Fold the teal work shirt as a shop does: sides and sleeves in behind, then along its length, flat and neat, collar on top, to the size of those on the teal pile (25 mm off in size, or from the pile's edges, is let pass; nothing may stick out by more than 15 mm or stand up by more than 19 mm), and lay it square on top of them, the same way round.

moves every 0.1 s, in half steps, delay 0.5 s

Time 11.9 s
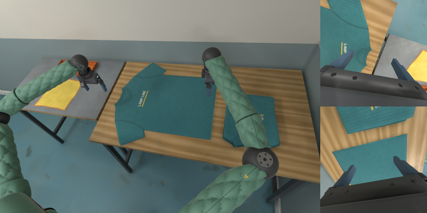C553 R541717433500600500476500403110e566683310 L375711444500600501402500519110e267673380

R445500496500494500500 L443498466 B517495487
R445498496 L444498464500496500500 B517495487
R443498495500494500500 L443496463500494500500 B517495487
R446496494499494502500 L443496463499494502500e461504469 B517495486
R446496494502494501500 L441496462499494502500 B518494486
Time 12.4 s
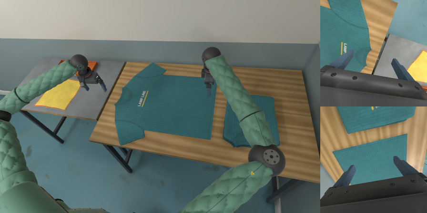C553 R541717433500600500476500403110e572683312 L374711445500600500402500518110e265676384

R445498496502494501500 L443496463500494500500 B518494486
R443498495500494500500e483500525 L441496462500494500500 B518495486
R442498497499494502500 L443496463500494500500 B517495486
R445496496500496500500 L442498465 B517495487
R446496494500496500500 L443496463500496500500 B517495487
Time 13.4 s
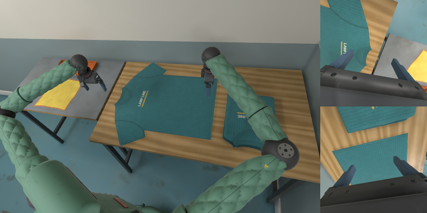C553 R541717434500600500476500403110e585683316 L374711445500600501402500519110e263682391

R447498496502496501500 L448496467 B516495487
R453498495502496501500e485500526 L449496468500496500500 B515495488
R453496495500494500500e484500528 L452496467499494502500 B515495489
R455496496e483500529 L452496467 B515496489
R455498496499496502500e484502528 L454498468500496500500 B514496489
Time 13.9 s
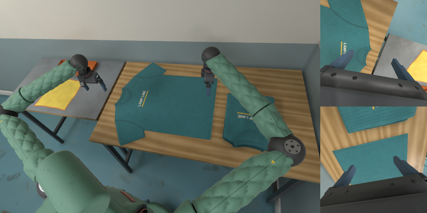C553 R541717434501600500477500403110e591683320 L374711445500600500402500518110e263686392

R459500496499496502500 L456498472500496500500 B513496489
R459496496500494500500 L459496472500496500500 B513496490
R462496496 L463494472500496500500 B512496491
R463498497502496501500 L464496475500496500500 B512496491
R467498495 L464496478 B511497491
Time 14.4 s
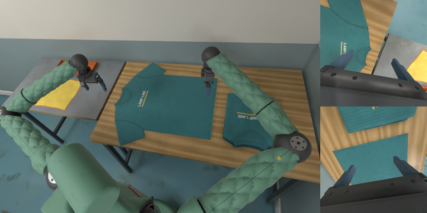C553 R541717435501600500476500403110e597682322 L374711446500600500402500519110e265690393

R469498496500496500500 L469496479499498502500 B510498492
R471498497 L470498480500496500500 B509498493
R472496495500498500500 L472498481 B508497494
R478496497500498500500 L475496483500498500500 B507497494
R481498496 L480494484 B507498495
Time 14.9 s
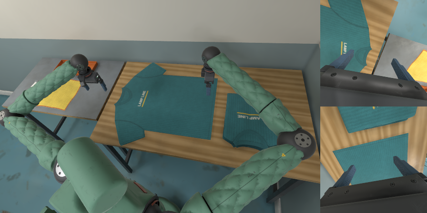C553 R541717435500600500476500403110e601682325 L375711446500600500402500519110e266694393

R483498496500498500500 L483496486500498500500 B506499495
R485498497 L483498489 B505499496
R488496497502498501500e493496510 L486498488500498500500 B504499497
R491496496e494496508 L491496489 B503499498
R493496495e493504514 L494496491
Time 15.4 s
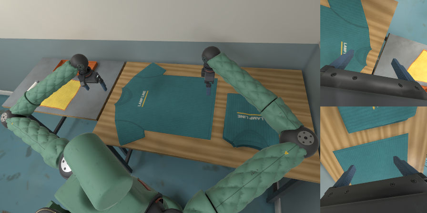C553 R542717435500600500476500403110e604682326 L375711446500600500402500519110e268697393

Re493506514 Le505502506 B501499499
hold
hold
R501498498 L501496498
hold
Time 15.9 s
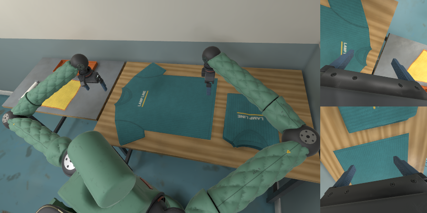C553 R542717435500600500476500403110e606681327 L375711446500600500402500519110e269699392

hold
hold
R503500502500500500460 L505500506500504500460
R506504509500500500460 L510504517500508500460
R508508517500500500460 L516510530500512500460
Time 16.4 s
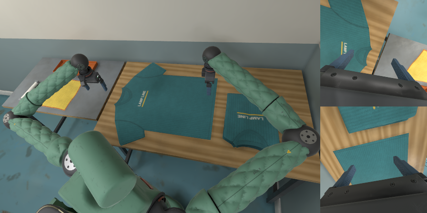C553 R542717435500600500476500403110e606681327 L375711446500600500402500519110e269700393

R509510523500500500475 L519514540500516500469
R511512527 L523518547500522500500
R513516531 L528522555502526501500
R515520535 L532526563502530501500
R516524540 L536530568501532498500
R516526540 L535532570501534498500
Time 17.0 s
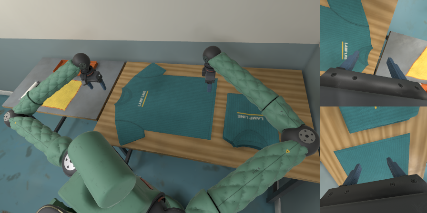C553 R543718437500600500476500403067e605682328 L377712450500600500403500524071e271698395

R515528539e478516536 L531534567503534499500
R514528536e480510530 L529534564502534501500
R514528536e477514533 L530534559502536501500
R515530532 L528536558501536498500
R514530533 L528534558501534498500e538488540
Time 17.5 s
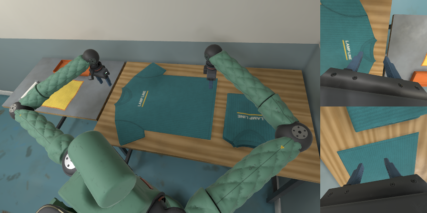C553 R546723446500600500476500403060e602685334 L384719465500600499411500546060e277695405

R511534530 L524536553503534499500
R510534528 L524536550502534501500
R512534525 L523538545502534501500
R512534525 L521538543500534500500
R509538523 L521540541501536498500
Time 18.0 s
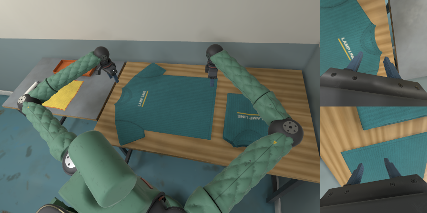C553 R550731457500600500476500403060e598688340 L392729482500600499430500571060e286693415

R507538522 L517540538501534498500
R508538520 L515540535503534499500
R508538517e479518527 L515540532502534501500
R506542516 L514542529502534501500
R506542516 L514542526500534500500
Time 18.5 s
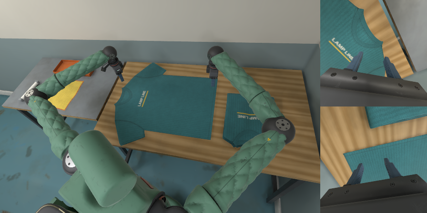C553 R552741465500600500476500403060e595693345 L398740496500600499454500589060e293692423

R505544513 L509546523500534500500
R507542512 L508544520501534498500
R503538509 L508540517503530499500
R503536507 L505534513503528499500
R502530504 L504530508500524500500e525502517
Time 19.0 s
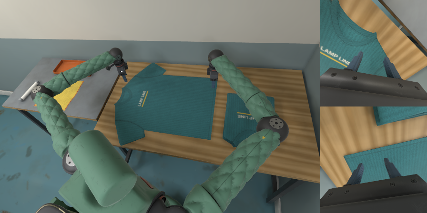C553 R554752470500600500476500403060e592697348 L402751505500600500483500599060e300693429

R502524501 L501524506500518500500
R502518501 L502514504500514500500
R500512500 L502512501500512500500
R501506498
hold
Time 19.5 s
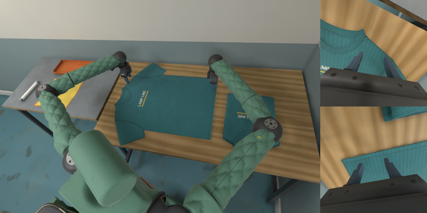C553 R555763474500600500476500403060e590703351 L404763511500600500512500599060e304696432

hold
hold
hold
hold
L501494496
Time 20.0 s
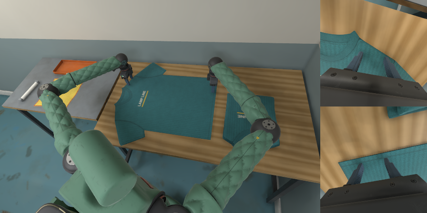C553 R556768475500600500476500403060e589706352 L404768512500600500524500597060e305696433

R503496495 L502492494
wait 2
R501498498
hold
R499500497 L501500498
R499506497 L502506497
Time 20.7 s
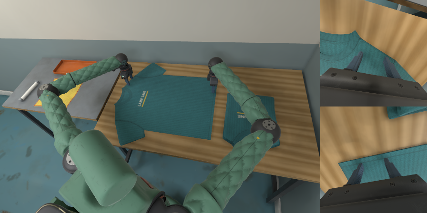C553 R556768474500600500476500403060e589706351 L404768512500600500524500597060e305696433

R501512496 L503510495
R501514496 L503512495
R501512496 L501512496
R499508497 L499508497
R499508497 L499504497
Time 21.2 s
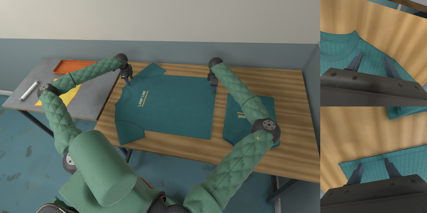C553 R556769475500600500476500403060e589706351 L404768512500600500524500597060e305696433

R499506497 L499504497
hold
R499504497
hold
hold
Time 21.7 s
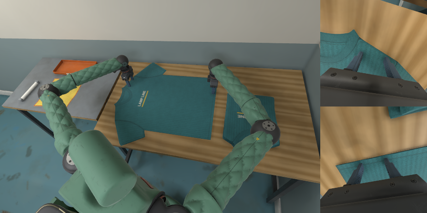C553 R556771474500600500476500403060e589708351 L405771511500600500524500597060e305697434

L499504497
R499504497500500500490 L499504497502500501490
R499504497500500500490 L499502497502500501490
R499504497500500500490 L499502497500500500490
R499504497500500500490 L499502497500500500490
R499502497500500500490 L499502497500500500490
R499502497500500500490 L499502497502500501490
R501504496500500500490 L498502499502500501490
R501504496500500500490 L499502497500500500490
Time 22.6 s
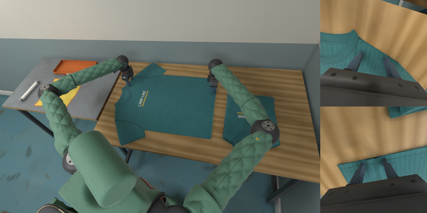C553 R556771474500600500476500403050e589708352 L405771511500600500524500597059e305697434

R502504497500500500490 L499502497500500500490
R501502498500500500490 L499502497500500500490
R501504498500500500490 L498502499502500501490
R499504497500500500491 L498502499502500501490
R501504496500500500494 L499502497500500500494
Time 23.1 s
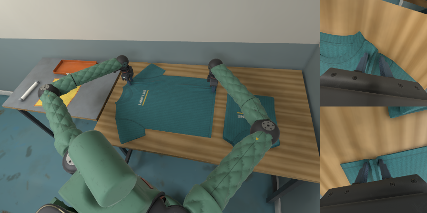C553 R556771474500600500476500403031e589708352 L405771511500600500524500597032e305697434

R501504496500500500495 L499504497500500500494
hold
L499502497
hold
L499502497500500500490
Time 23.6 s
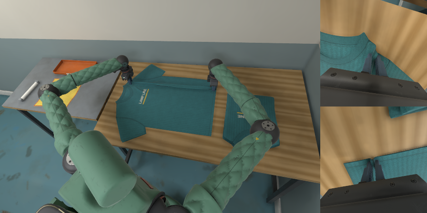C553 R556771474500600500476500403010e589708352 L405771511500600500524500597012e305697434

hold
hold
hold
hold
hold
hold
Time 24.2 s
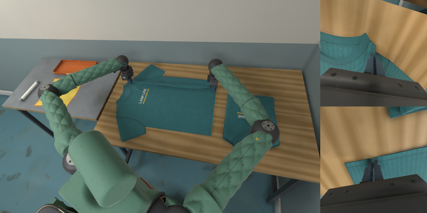C553 R556771474500600500476500403006e589708352 L405771511500600500524500597004e305697434

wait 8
R500496493 L499496494
R499488487 L498488489
R498478482 L495476482
R494464477 L494464477
R491454470 L493454471
R492450466 L491450467
R494448462 L490446464
R493444461e512476486 L493444461
R491444460 L491444460
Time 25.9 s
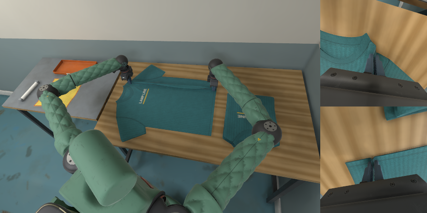C553 R556769472500600500476500403006e590708350 L404769509500600500524500597004e304697433

R490440457 L489442459
R489444456499500502500 L490442457
R492444456 L489444456
R492446456 L489444456e491486489
R492448456 L490446454e490490490
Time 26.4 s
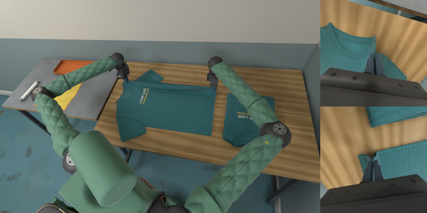C553 R554756464501600500476500403006e595702344 L402756501500600500524500597004e298695428

R490448454 L490446454e491496492
R488448453 L490448454e492494490
R491448453 L488448453e491498492
R489450452 L488448453e492498490
R489448452 L488450451
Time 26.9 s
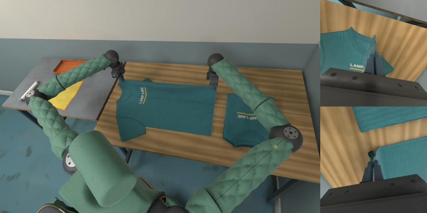C553 R551743453500600500476500403006e601696337 L399743491500600500524500597004e292693422

R488450451 L488448451
R489450449 L489450449
R489452449e510478478 L491452450
R489456452 L489454452499500502500
R490458454 L489458456
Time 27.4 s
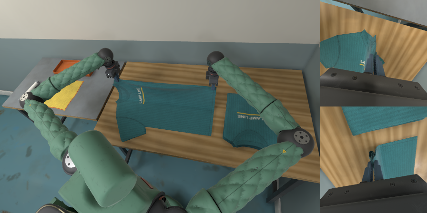C553 R548730442500600500476500403006e605690330 L396730479500600500524500597004e287693417

R493466461 L491464460
R494470467 L494470467
R495478475 L495476475
R497482479 L496482481
hold
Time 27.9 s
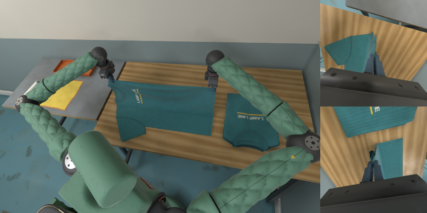C553 R545718430500600500476500403006e609684323 L393718467500600500524500597004e283693413

L499494494
R499498497
hold
L499496497502500501500
hold
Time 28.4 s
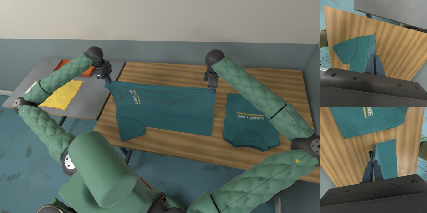C553 R544713423500600500476500403006e610682318 L392713461500600500524500597004e281693410

hold
hold
hold
hold
hold
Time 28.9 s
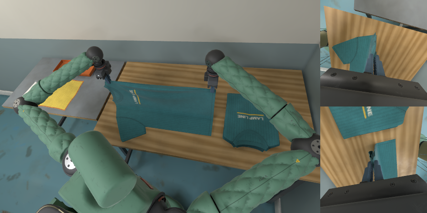C553 R543713423500600500476500403006e611682318 L391713461499600500524500597004e281693410

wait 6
R503500499 L502498501
R504502505 L503502507
R503506509 L503506509
R505510513 L504510512
R506514516 L503512517
R508516520 L505514521
R509518523 L508518524
R509522526 L508520527
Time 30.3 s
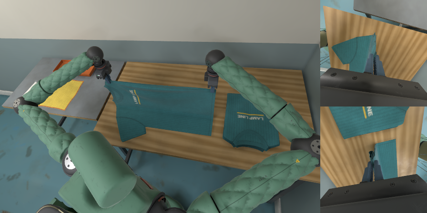C553 R544713423500600500476500403006e610682319 L392713461499600500524500597004e282693410

R511524527 L507522529
R510524528e488512525 L505524528
R510524528e486512527 L507524529
R508522527e485514529 L508522527
R508524527e485518529 L508524527
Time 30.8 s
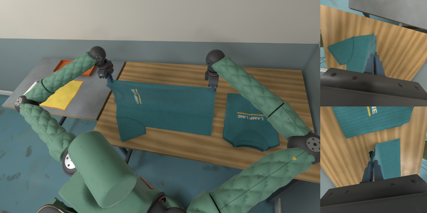C553 R545717429500600500476500403006e609684322 L393717467499600500524500597004e283693412

R510526528e484518530 L509526530
R510528528e484518530 L509526530
R508526527e483516529 L507524529500500500500
R508526527499500502500 L508524527e523502523
R510526528497500501500 L508526527497500501500
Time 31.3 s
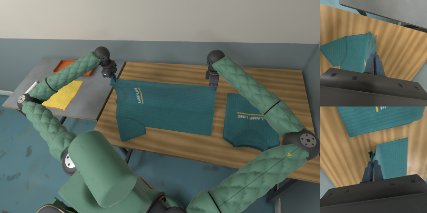C553 R547724437500600499476499403006e607687326 L394724475499600500524500597004e286693415

R509524530494502501500 L509522530494500501500
R508530527494500501500 L507530529493500503500
R507530529492500502500 L507528529493500503500
R510528528492500502500 L508528527491500503500
R507528529489500502500 L508528527489500502500
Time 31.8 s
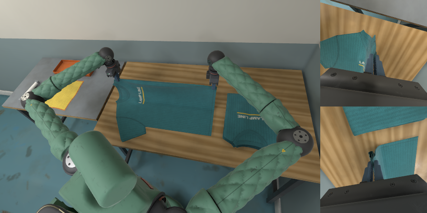C553 R549732445499600499476499403006e604690331 L396733483499600499524501597004e289693419

R510528528489500502500 L508528527489500502500
R508530527489500502500 L509528530491500503500
R509530526489500502500 L507528529488500504500
R508530527488500504500 L510530528488500504500
R509532530488500504500 L507530529488500504500e549502538
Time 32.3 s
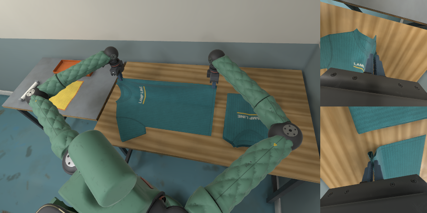C553 R551740453498600492476492403006e599693339 L398740491498600493524507597004e294692424

R509532530489500502500 L508530527488500504500e547498534
R508530527489500502500 L508530527489500502500
R508532527489500502500e444520554 L507530529491500503500
R508530527492500502500e444514554 L507530529491500503500
R508532527492500502500 L507530529492500504500
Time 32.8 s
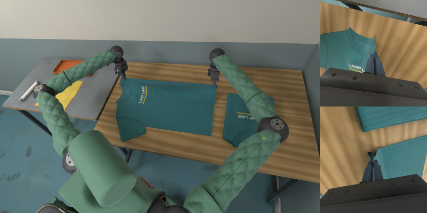C553 R553748461495598481476481405006e592698349 L401749499495598482523519595004e302693431

R509534526493500500500 L508532527493500503500
R506528526494500501500 L509528526494500501500
R506526523497500501500 L507526522
R508522517 L505520518497500501500
R505518513498500499500 L504514515
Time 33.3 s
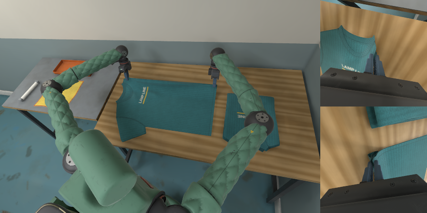C553 R555757469492596472477471407006e582701359 L403757507493596472523529593004e312693438

R503514509 L505510511
R500510507 L503508507
L501504503
hold
hold
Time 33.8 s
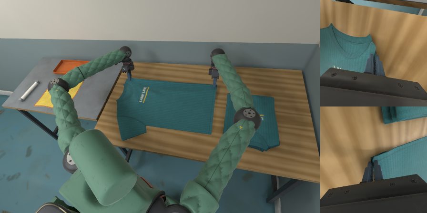C553 R557766476491594467477466409006e573705367 L404766514492594467522534591004e319696443

hold
hold
R501498498500500500540 L499496497500500500540
R502498497500500500540 L499496497500500500540
R501498496500500500540 L499496497500500500540
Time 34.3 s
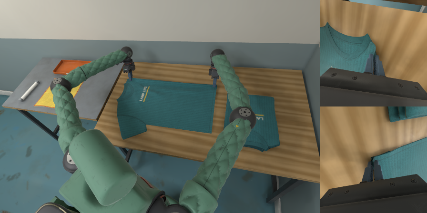C553 R558768478492594467477466409006e569706369 L405768516492594467522534591004e321697444

R501496496500500500540 L499496497500500500540
L501496498500500500520
hold
hold
L501494496
hold
